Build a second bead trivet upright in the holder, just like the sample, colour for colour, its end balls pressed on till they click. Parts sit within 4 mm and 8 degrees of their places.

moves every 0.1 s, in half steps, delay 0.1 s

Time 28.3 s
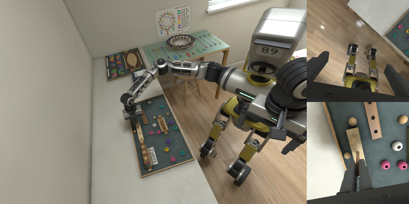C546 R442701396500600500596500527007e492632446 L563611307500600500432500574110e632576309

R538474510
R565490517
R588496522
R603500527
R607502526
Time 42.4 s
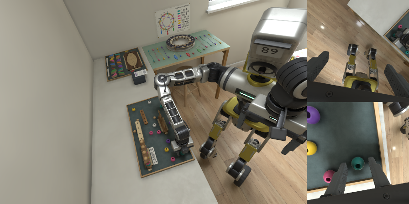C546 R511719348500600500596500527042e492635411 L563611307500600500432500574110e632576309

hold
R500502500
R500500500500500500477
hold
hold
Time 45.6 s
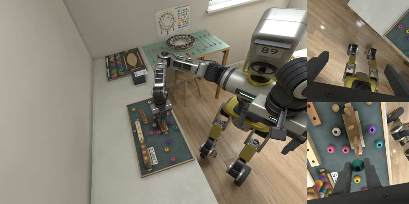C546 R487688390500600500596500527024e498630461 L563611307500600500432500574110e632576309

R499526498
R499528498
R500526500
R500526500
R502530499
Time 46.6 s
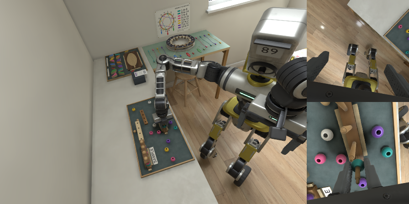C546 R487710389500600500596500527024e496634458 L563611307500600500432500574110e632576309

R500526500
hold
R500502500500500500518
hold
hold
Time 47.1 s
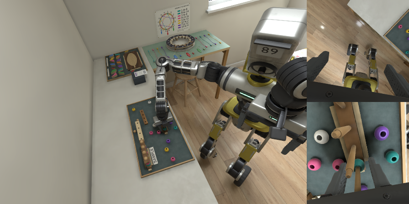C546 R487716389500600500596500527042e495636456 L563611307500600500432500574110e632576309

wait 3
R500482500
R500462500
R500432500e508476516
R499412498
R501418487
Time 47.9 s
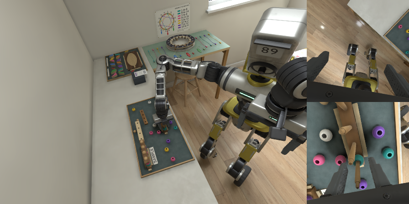C546 R487708389500600500596500527042e496634458 L563611307500600500432500573110e632576309

R502438472
R501466441
R504490413
R504514393
R504532388
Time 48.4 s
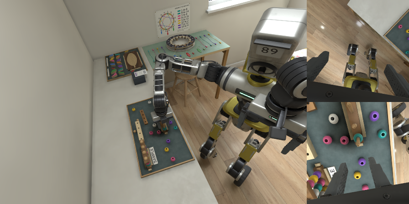C546 R487694378500600500596500527042e493627448 L563610307500600500432500574110e632576309

R504558403e487512395
R503576426e493524415
R500570457e497526449
R499550484e499520477
R498524497
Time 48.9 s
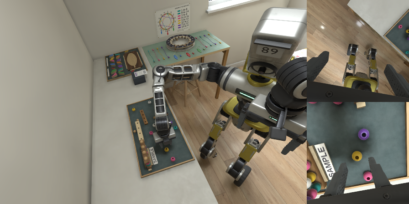C546 R488708355500600501596500527042e490631423 L563611307500600500432500574110e632576309

R500508500
hold
hold
hold
R497516499
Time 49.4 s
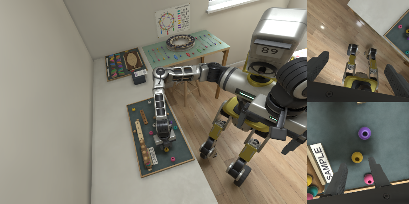C546 R488711355500600500596500527042e490632423 L563611307500600500432500574110e632576309

R497532499
R497540499
R500536500
R500526500
R500516500
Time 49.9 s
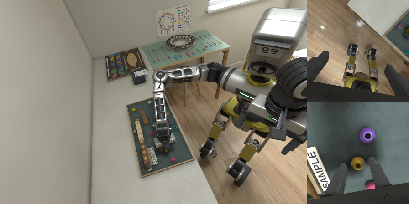C546 R488719355500600500596500527042e490635421 L563611307500600500432500574110e632576309

R500508500
hold
hold
R500500500499500498477
hold
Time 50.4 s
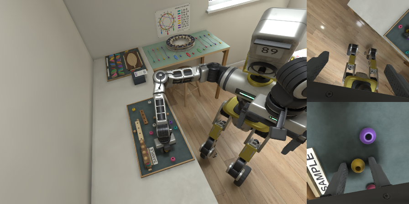C546 R488721355500600500596500527042e490637420 L563611307500600500432500574110e632576309

R500500500500500500500
hold
hold
R500500500500500500492
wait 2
R501482502
R500460507
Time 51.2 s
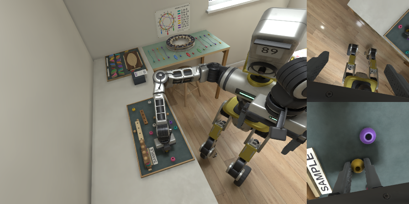C546 R488721355500600500596500527024e490637421 L563611307500600500432500574110e632576309

R496430527
R497410548
R494404569e508458586
R494410587e515466596
R493420597e523478608
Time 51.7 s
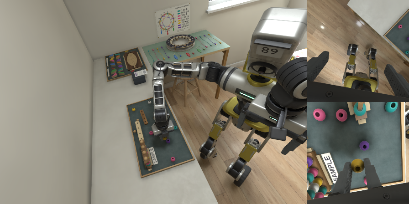C546 R487700366500600499596500527024e491629434 L563610307500600500432500574110e632576309

R492428602
R493450607
R493472604
R495498581
R496514551
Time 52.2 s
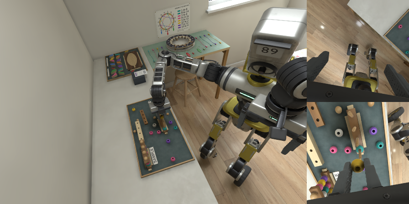C546 R485686393500600499596500527024e499629462 L563611307500600500432500574110e632576309

R497514524
R498506508
hold
hold
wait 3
R499512498
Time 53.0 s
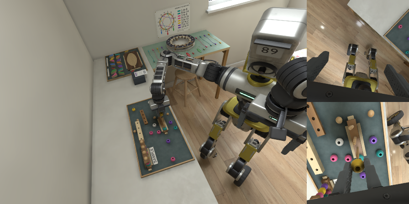C546 R485688398500600500596500527024e502633468 L563611307500600500432500574110e632576309

R501524497
R501530497
R500528500
R500526500
R500528500
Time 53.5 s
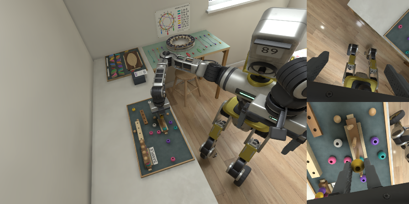C546 R485695397500600500596500527024e501634467 L563611307500600500432500574110e632576309

R500548500
R500568500
R500578500
R500574500498500501500e492506484
R500550500e494506492
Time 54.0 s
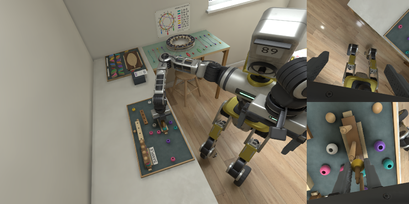C546 R485711397500600500596499527024e500636466 L563611307500600500432500574110e632576309

R500524500
R500510500
R500504500500500500518
R500500500
hold
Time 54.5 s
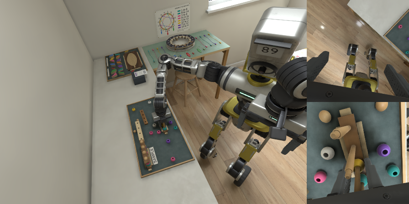C546 R485716397500600500596500527041e499637464 L563611307500600500432500574110e632576309

hold
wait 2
R500482500
R500462500
R500434500
R500412500
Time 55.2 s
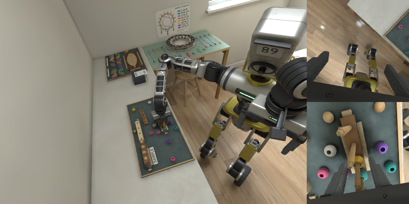C546 R485710397500600500596500527042e500637465 L563611307500600500432500574110e632576309

R500404500
R499412498
R488440493502506499500
R474470486502512499500
R449492472500512500500
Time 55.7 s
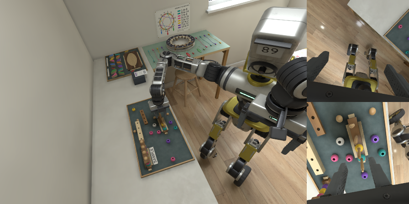C546 R483690396500600500597500524042e501633467 L563610307500600500432500574110e632576309

R429508459500510500500e473478443
R422534456e471482433
R430558461
R454582476
R475588488
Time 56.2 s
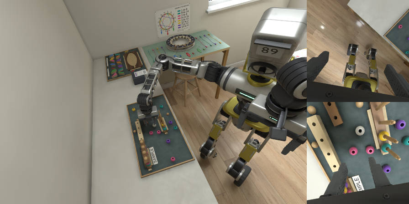C546 R466698387501600500598499519042e495630453 L563611307500600500432500573110e632576309

R491572497
R497548499
R500524500
hold
hold
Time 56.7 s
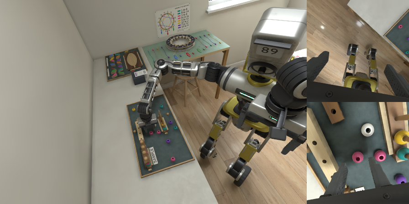C546 R464711386500600500598500519042e493635448 L563611307500600500432500574110e632576309

hold
hold
R500516500
R500532500
R498540501
R499536498
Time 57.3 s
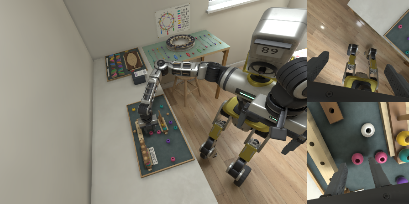C546 R464715386500600500598500519042e492636448 L563611307500600500432500574110e632576309

R500526500
R500516500
R500508500
hold
hold
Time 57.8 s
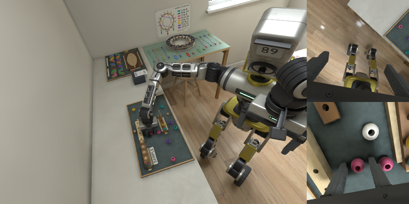C546 R464721386500600500598500519042e492638446 L563611307500600500432500574110e632576309

R500500500500500500477
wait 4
R500500500500500500492
hold
hold
R500480500500500500504
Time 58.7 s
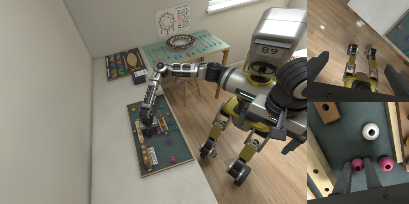C546 R464721386500600500598500519024e492638446 L563611307500600500432500574110e632576309

R501456502
R506424505500496500500e509470523
R515404514500492500500
R531396535500490500500
R550402556502488499500
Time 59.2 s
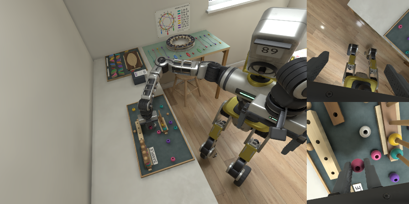C546 R466703388499600499597501523024e494633451 L563611307500600500432500574110e632576309

R565422570
R570448574
R555474559
R537492540
R518500519
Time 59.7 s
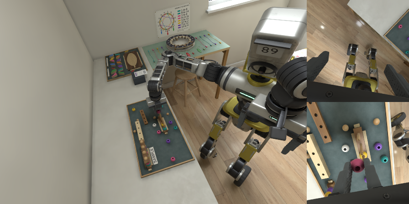C546 R480688403499600499596501527024e504635472 L563610307500600500432500574110e632576309

hold
hold
hold
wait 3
R500514500
R499526498
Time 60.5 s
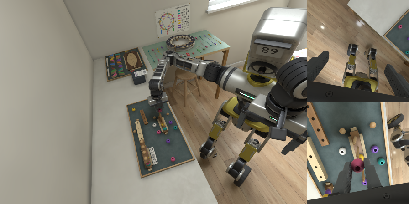C546 R483688406500600500596500527024e506637474 L563611307500600500432500574110e632576309

R499530498
R500526500
R500524500
R502528499
R500548500
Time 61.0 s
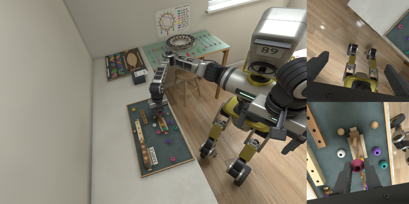C546 R482695406500600500596500527024e505637474 L563611307500600500432500574110e632576309

R500568500
R500578500
R500574500
R500552500
R500526500e498498494
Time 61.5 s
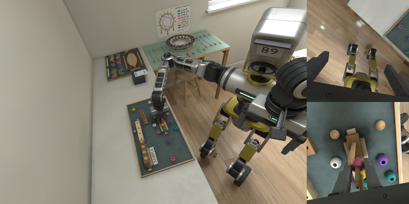C546 R483710406500600500596500527024e504639472 L563611307500600500432500574110e632576309

R500508500e501496497
R500502500500500500518e502496499
Re500498500
hold
hold
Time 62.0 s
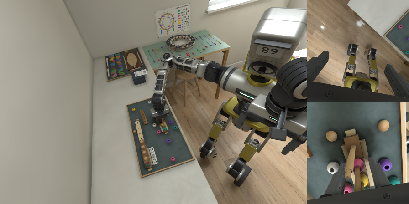C546 R483716406500600500596500527042e503639471 L563611307500600500432500573110e632576309

hold
hold
R500484500
R499468498
R503458491
R506456477
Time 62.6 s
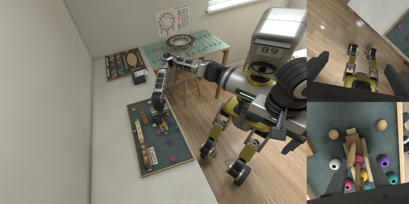C546 R482712405500600500596500527042e504638472 L563611307500600500432500574110e632576309

R512470451
R517488425
R522498405
R524502394e457472398
R526508395e465476396
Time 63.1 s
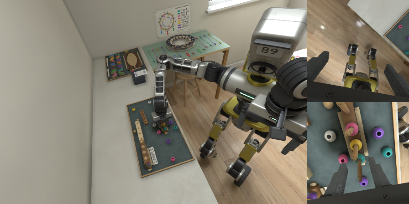C546 R487706387500600500596500527042e497634459 L563611307500600500432500573110e632576309

R522514408e475488403
R518522434
R511526459
R505516482
R501506494
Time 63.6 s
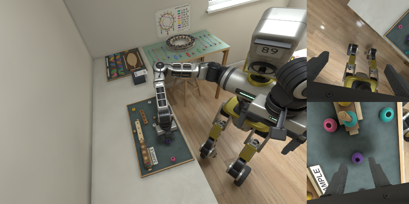C546 R491711369500600501596500527042e490632437 L563611307500600500432500574110e632576309

hold
hold
hold
R498516501
R497532499498498501500
R497538499
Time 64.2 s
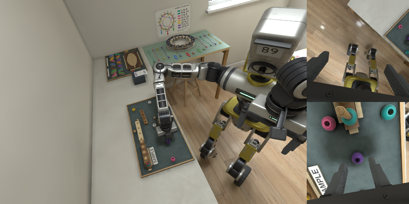C546 R491712369500600500596500527042e490633436 L563611307500600500432500574110e632576309

R500536500500500500500
R500526500
R500516500
R500508500
hold
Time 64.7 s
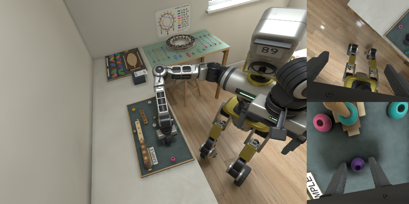C546 R491721368500600500596500527042e490636434 L563611307500600500432500574110e632576309

hold
R500500500500500500477
hold
hold
hold
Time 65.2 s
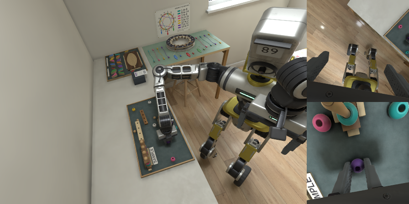C546 R491721368500600500596500527025e490636434 L563611307500600500432500574110e632576309

hold
R500498500500500500492
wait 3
R500484500
R501462502
R501432504
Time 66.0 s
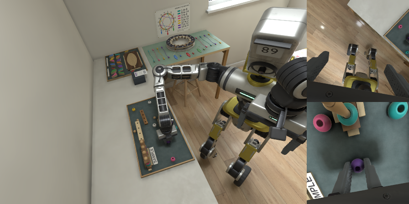C546 R491720368500600500596500527024e490636435 L563611307500600500432500574110e632576309

R497408509e508462529
R491398530e513462547
R487400555e519470567
R481410578
R478422592
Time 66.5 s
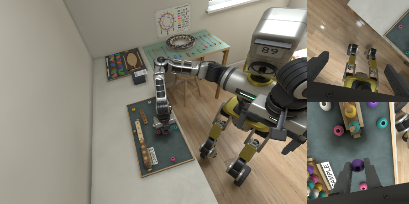C546 R490696375500600499596501527024e493628446 L563611307500600500432500573110e632576309

R474444605
R472466611
R473490613
R474508605
R481524578
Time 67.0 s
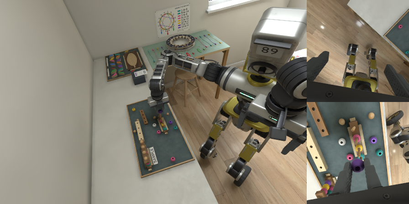C546 R483683402500600499596500527024e504634471 L563611307500600500432500574110e632576309

R488530549
R494522523
hold
hold
hold
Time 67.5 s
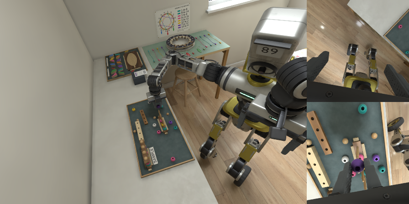C546 R480688414500600500596500527024e510640480 L563611307500600500432500573110e632576309

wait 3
R499512498
R499524496
R499528496
R499528498
R500526500
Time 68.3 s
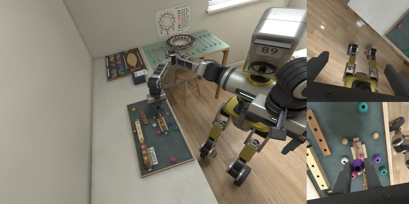C546 R480691414500600500596500527024e510640479 L563611307500600500432500574110e632576309

R500528500
R500548500
R500568500
R500578500
R500574500
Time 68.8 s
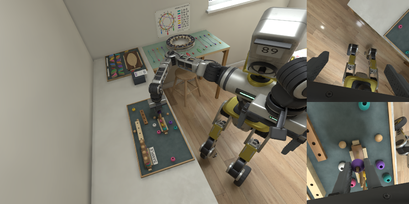C546 R480704413500600500596500527024e510641479 L563611307500600500432500574110e632576309

R500552500
R500526500
R500508500
R501502502500500500518
hold
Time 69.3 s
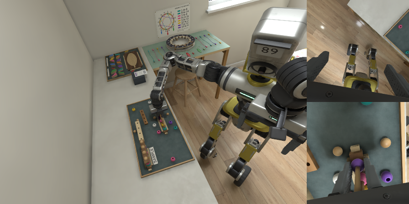C546 R480715413500600500596500527024e508641477 L563611307500600500432500574110e632576309

R500500500
hold
hold
hold
R500482500
R499462498
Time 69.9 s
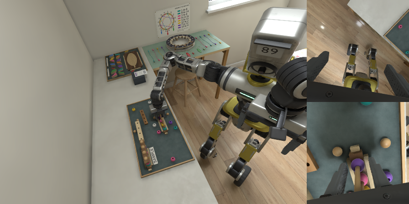C546 R480715414500600500596500527042e508641477 L563611307500600500432500574110e632576309

R502432492
R507410478
R511406452
R516416424
R522442400e449452426
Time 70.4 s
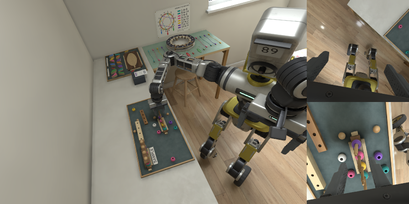C546 R482695406500600500596500527042e507639476 L563610307500600500432500574110e632576309

R525470388
R525488381
R527500380
R527508380
R527520383e479482384
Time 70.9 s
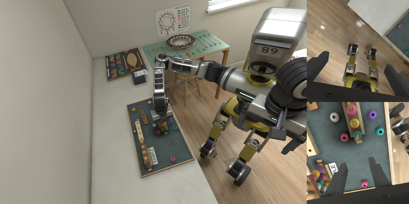C546 R489689376500600501596500527042e494628450 L563611307500600500432500574110e632576309

R525540388e487494385
R521560396
R520576404
R517580416
R514566435
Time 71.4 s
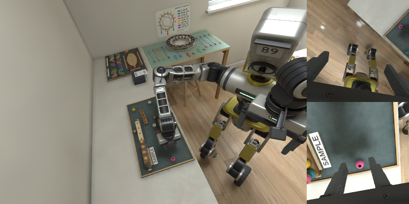C546 R494701350500600501596500527042e491629419 L563611307500600500432500574110e632576309

R508546458
R503524479
hold
hold
R498500501
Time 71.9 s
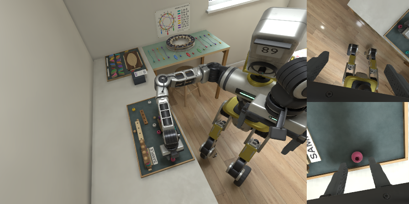C546 R497711340500600500596500527042e492634408 L563611307500600500432500574110e632576309

hold
hold
R498518501
R498534501
R498540501
R499536498
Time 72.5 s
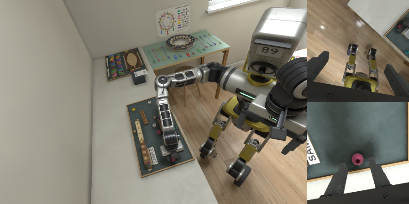C546 R496714340500600500596500527042e492636408 L563611307500600500432500574110e632576309

R500526500
R500516500
R500506500
hold
hold
